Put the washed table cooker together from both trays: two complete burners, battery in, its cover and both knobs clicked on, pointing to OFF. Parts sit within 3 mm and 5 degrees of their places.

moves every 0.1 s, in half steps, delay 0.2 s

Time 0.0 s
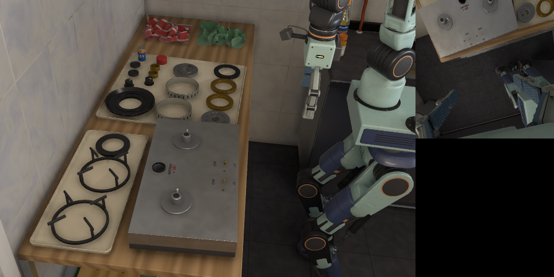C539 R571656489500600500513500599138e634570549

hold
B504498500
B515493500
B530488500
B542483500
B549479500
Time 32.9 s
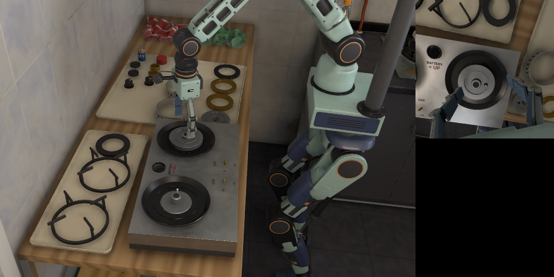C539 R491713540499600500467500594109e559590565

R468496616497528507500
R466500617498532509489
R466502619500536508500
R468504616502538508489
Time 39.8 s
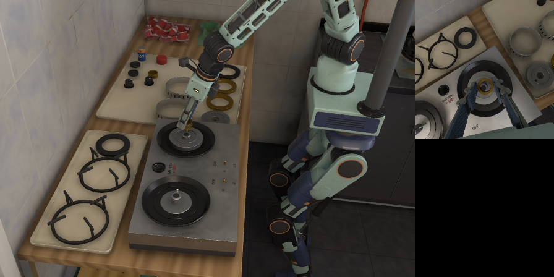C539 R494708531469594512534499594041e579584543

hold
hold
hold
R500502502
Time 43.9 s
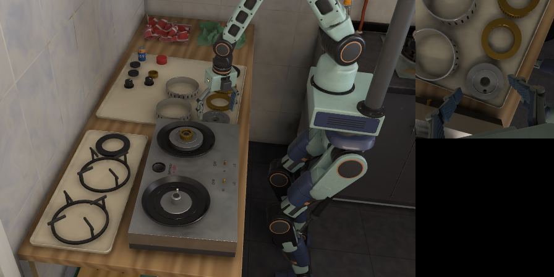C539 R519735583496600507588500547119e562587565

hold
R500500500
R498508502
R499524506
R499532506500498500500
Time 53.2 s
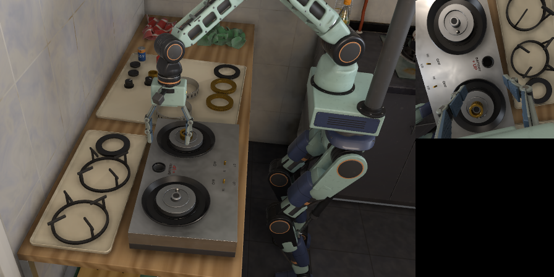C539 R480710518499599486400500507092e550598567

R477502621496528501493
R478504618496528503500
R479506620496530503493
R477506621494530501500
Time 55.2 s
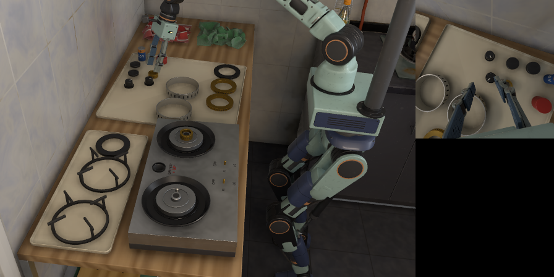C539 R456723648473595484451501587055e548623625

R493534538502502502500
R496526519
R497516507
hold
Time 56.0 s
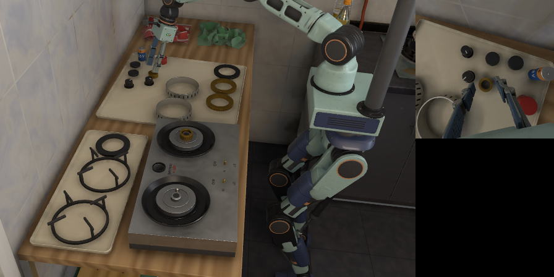C539 R454732659471595485453500588055e546634629

R500532498
R500534498
R500522498500500500480
R500512500
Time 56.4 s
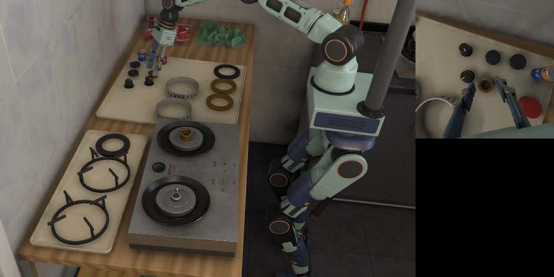C539 R454737659471595485453500588055e546637630

R500506500
hold
hold
hold
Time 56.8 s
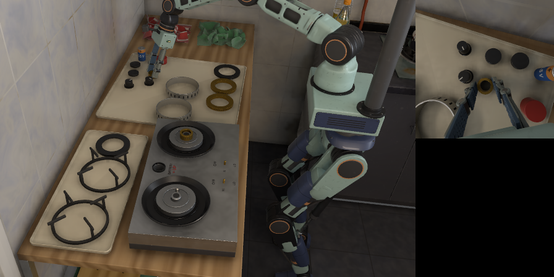C539 R454739659471595485453500588041e545638630

R500496500500500500493
R500478500
R500458500
R502448500500500500504
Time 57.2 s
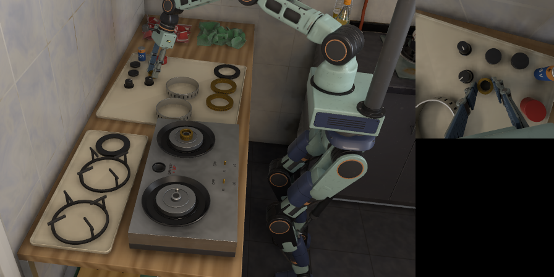C539 R454737659471595485453500588041e546637629

R501450496
R504458481
R508464460
R512466435
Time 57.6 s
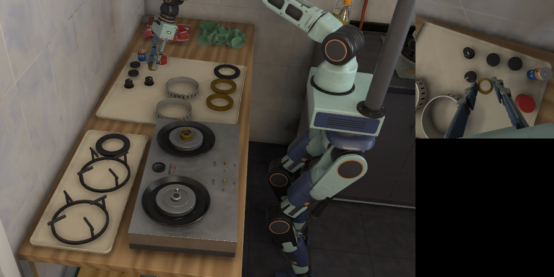C539 R455727657471595485453500588041e547629628

R517468411
R522468392
R522470384e515424440
R523474377e514432436
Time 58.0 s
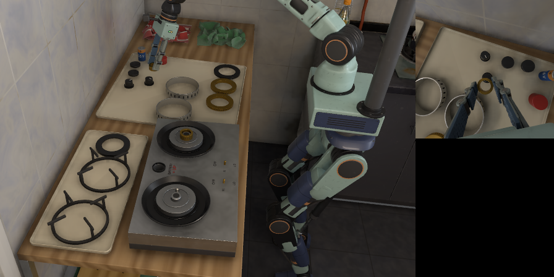C539 R458720639471595485453499588041e551612620

R523478379e516442438
R525480379498500498500
R523480379
R525482375
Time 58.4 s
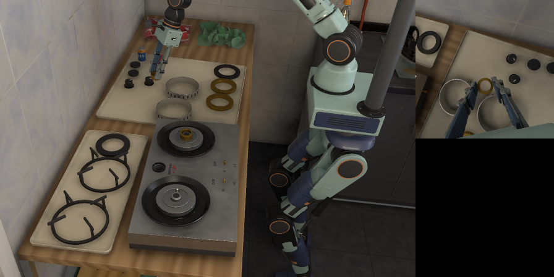C539 R463715613471595485453499588041e555599606

R525482377
R523484375
R523484375
R523486377
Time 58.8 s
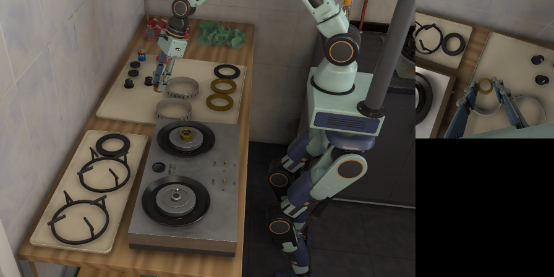C539 R468711585471595485453500588041e559590592

R523486379
R523488379
R523488377
R523488377
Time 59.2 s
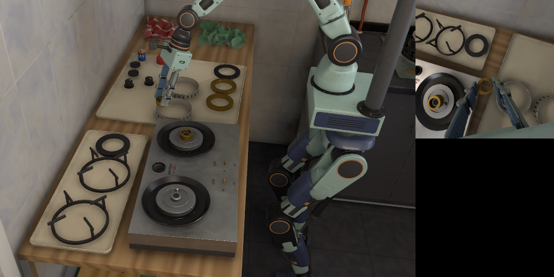C539 R473708558471595485453500588041e562586578

R525490377
R523492377
R523492375
R523492377
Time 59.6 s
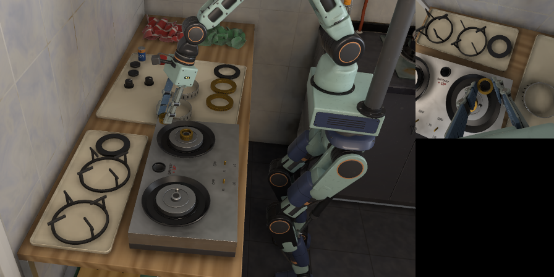C539 R478706531471595485453500588041e565585564

R525494375
R523496377
R523498379e513520430
R525498375
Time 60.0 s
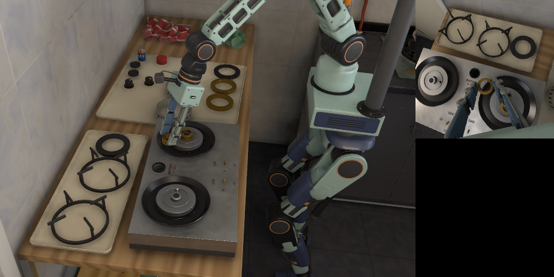C539 R484705504471595485453500588041e568588549

R523502377
R521506386
R519510400
R515512422
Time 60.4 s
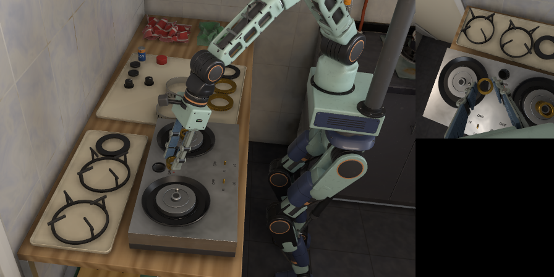C539 R489705477472595486453499588041e570595534

R512514437
R506516460
R504516479
R500510492
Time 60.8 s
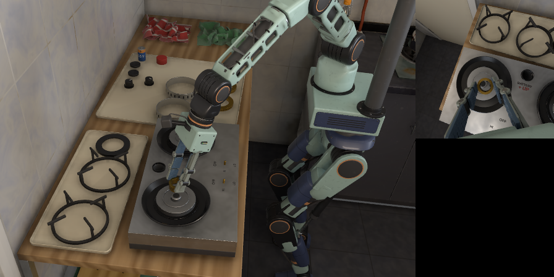C539 R491708463471595485453499588041e570601526

hold
hold
hold
R500502502
R496506503
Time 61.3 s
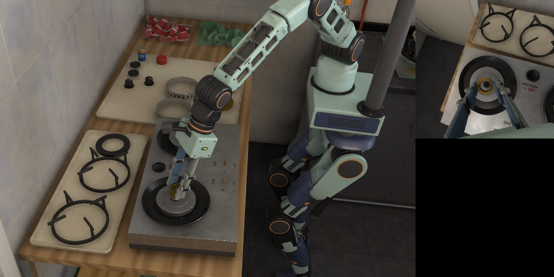C539 R491710462471595485453500588041e569602525

R496508501
R498508500
R500508500
R500510500
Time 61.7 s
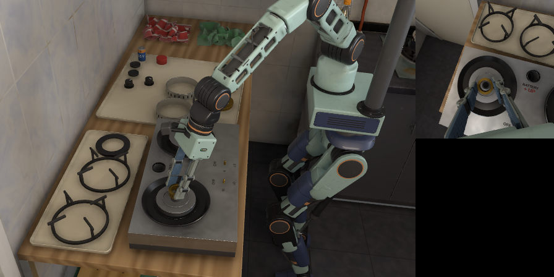C539 R491711462471595485453500588041e569603525

R500510500
R500510500
R500510500
R500510500
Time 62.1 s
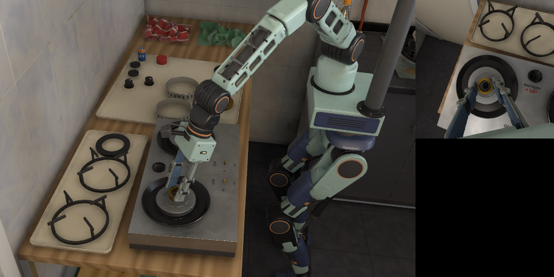C539 R491714462471595485453500588041e568604524

R500508500
hold
hold
R500500500500500500510
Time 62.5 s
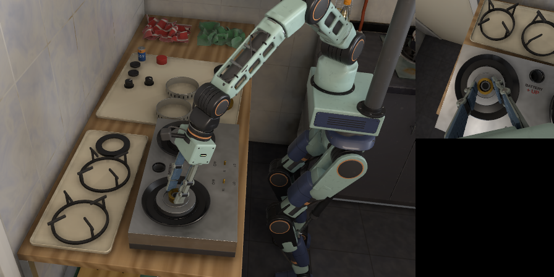C539 R491715462471595485453500588041e568604524

R500500500500500500509
hold
hold
R500498500
R500482500
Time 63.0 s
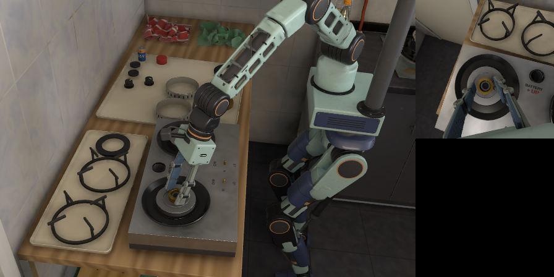C539 R491715462471595485453500588051e568604524

R500464502
R498462509
R494470520
R488478543500502500500
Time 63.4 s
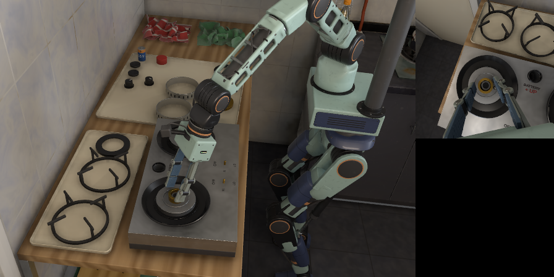C539 R491710463471594485453500588050e569601526

R482480567500506500500
R477488590498508502500
R472494607498510502500
R468496618498514502500
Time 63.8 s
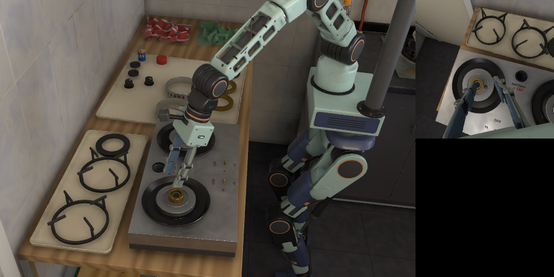C539 R488705474470594485455500590050e569595533

R466500621498516502503
R467502623501518504500
R469504622501520504500
R469506622499520504500
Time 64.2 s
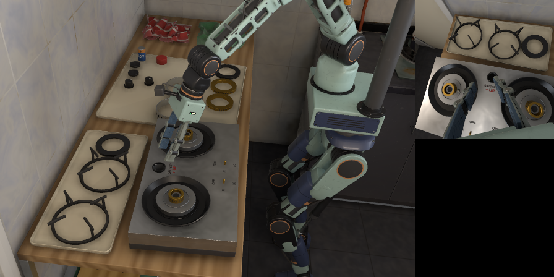C539 R481705500467593487465501594052e569589545

R466506621499520504500
R466508621501522504500
R468508618501524506500
R468510620501524506500
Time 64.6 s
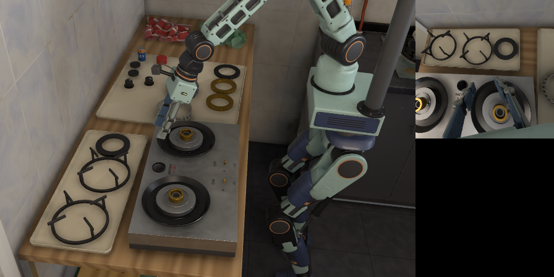C539 R474706527462592492480500598053e566587554

R467510623499524506503
R467512623499524506500
R468512620501526506500
R469512622501526506500
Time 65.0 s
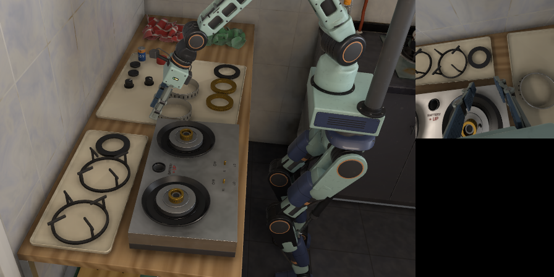C539 R467708553457590499498500600056e563587562

R467512623501526506500
R466514621501524506500
R468516618503524506500
R467514623503524507500
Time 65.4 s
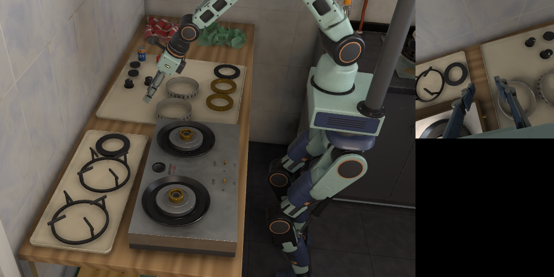C539 R460711580454588508517500598056e557591570

R469514622503524507503
R469516624503524506500
R468518620503522506500
R469518622503522506500
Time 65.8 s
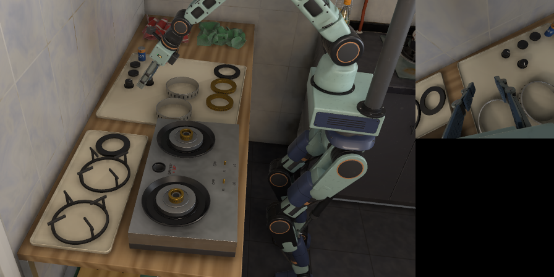C539 R453715607452586518535500594059e550598578

R468518618501520506500
R468520618503518506500
R468524618503518506500
R468524618503516504500
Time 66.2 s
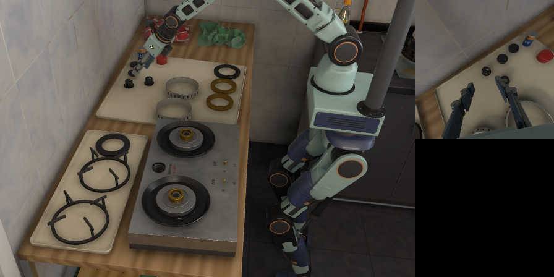C539 R446719634453584526549500587059e542608588

R468526618503514504500
R472528607503512504500
R475528592503508504500
R480526573503504504500
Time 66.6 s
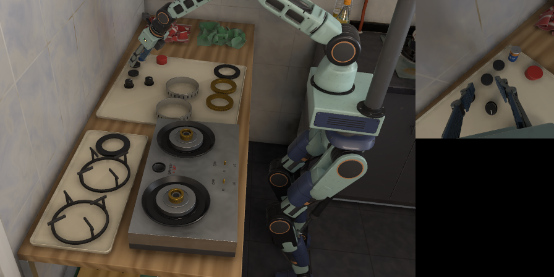C539 R439725659455583533559500581059e536624600

R485526558
R489524537
R494520520
R497510505
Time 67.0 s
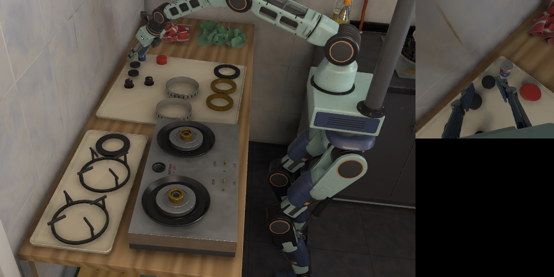C539 R435731675455582535562500579059e535636609

hold
hold
R498516500
R498532500
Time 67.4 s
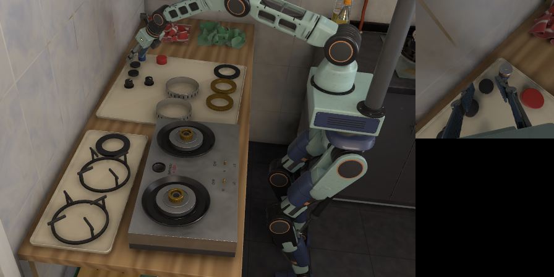C539 R434733676455582535561500579059e534638610

R498534502
R500526502500500500480
R500514500
hold
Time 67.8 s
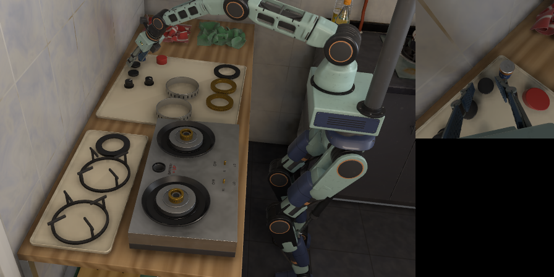C539 R434738676455582535561500579059e534643611

hold
hold
hold
R500496500500500500494
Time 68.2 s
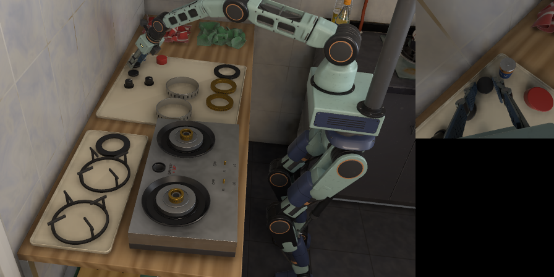C539 R434740676455582535561500579044e534643611

R500478500
R500458500
R500450500
R501454496
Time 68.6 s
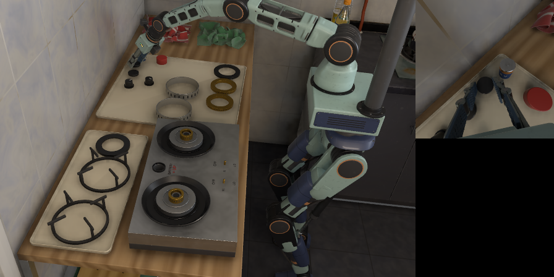C539 R434737676455582535561500579044e534640610

R505460483
R510464466
R515468442500498500500
R522470422500494498500
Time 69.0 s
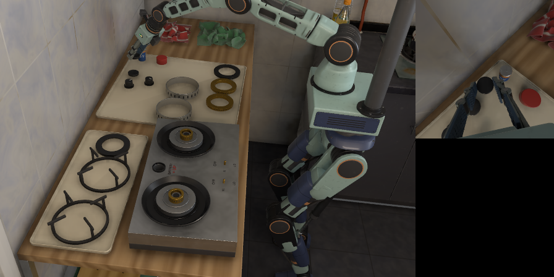C539 R435727674455582535561500579044e535631607

R528470403500490498500
R532472390500488498500
R534474381500486500500
R532478384500486498500
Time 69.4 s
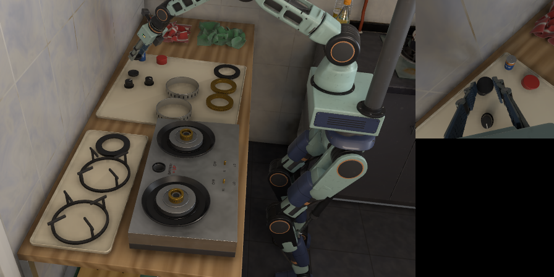C539 R440720655453582533557500582044e540614595

R532480382498484498500
R532480382498482498500
R532480382500482498500
R530482382500482498500
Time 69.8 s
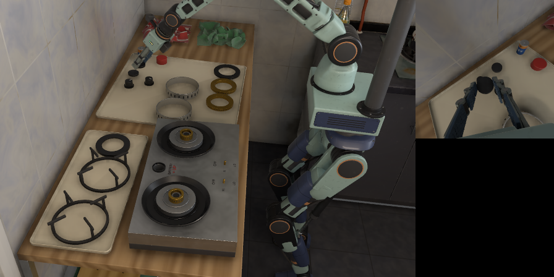C539 R447715630449582527547500588044e547601583

R532484382500480500500
R532484382500478500500
R532484380500478498500
R532486382500478498500
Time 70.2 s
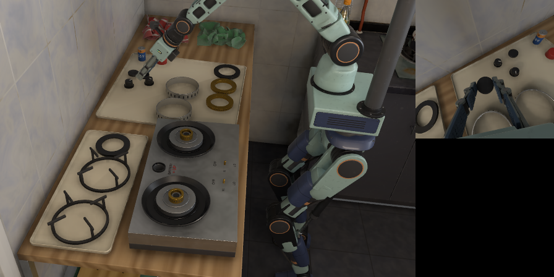C539 R454711604445582520533500594044e555592572

R532488382498478498500
R532488382498478498500
R532488380500478500500
R534488379500478500500
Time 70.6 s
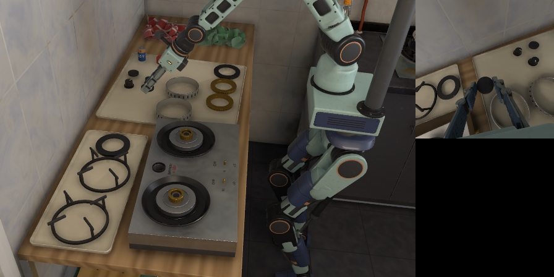C539 R461708578444582510517500599044e563587563

R532488382500478500500
R532490382500478500500
R534490379500478500500
R534492381500478498500
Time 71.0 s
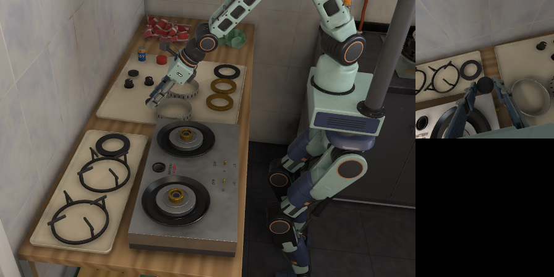C539 R468705551442582501501500600044e571584553

R532492382498480498500
R532492382498480500500
R532494382500482500500
R532494382500482500500
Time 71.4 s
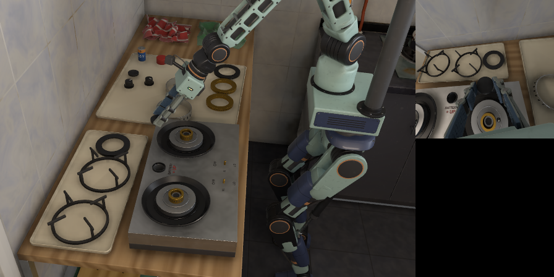C539 R475704525444582491485500599044e577584544

R532496384500482500500
R534496381498484500500
R534500381498486500500
R532502384498488500500
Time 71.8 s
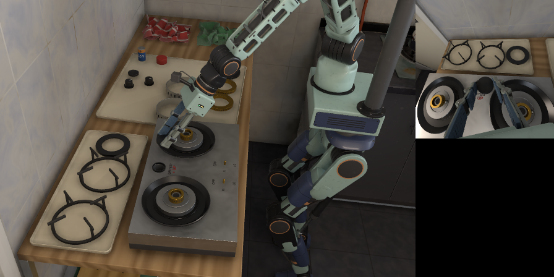C539 R483702499445582484472500596044e583587534

R528504395500490500500e524528446
R525506410500492500500
R522512422
R517514440
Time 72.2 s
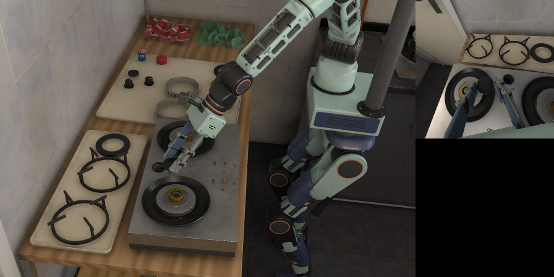C539 R489703475447582480464500593044e588593523

R511516461
R504516481
R503510493
hold
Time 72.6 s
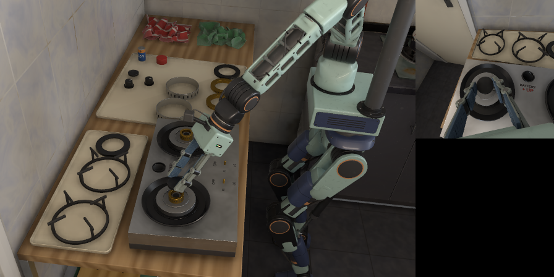C539 R492707463447582479463500593044e590597517

R500498500
hold
hold
hold
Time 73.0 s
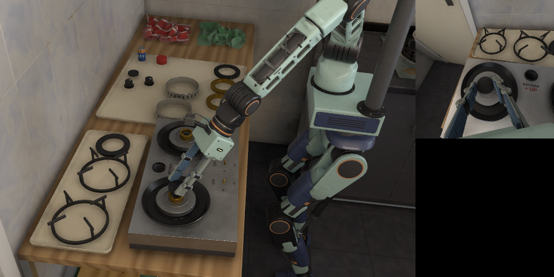C539 R493707463447582479463500593044e590598517

R500502500
R498506500
R498508500
R500508500
R500510502
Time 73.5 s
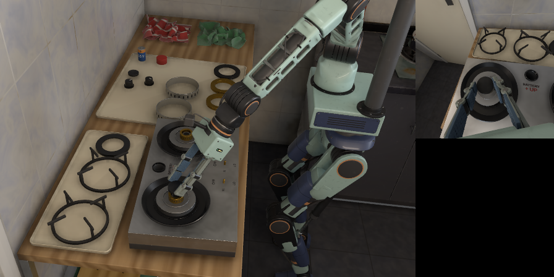C539 R492708463447582479463500593044e589598516

R500510502
R500510500
R502510500
R500510500
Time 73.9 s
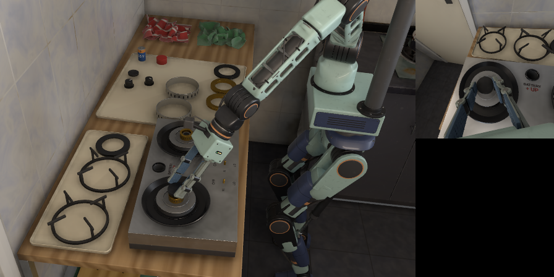C539 R492710463447582479463500593044e588599515

R500510500
R500508500
hold
hold
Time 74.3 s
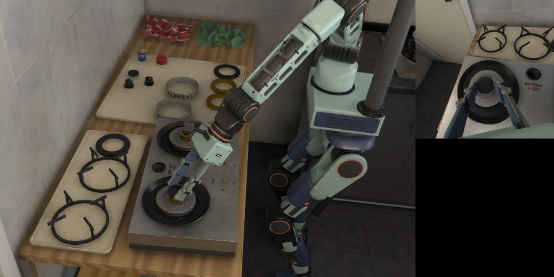C539 R492713463447582479463500593044e588600515

hold
hold
R500502500500500500511
hold
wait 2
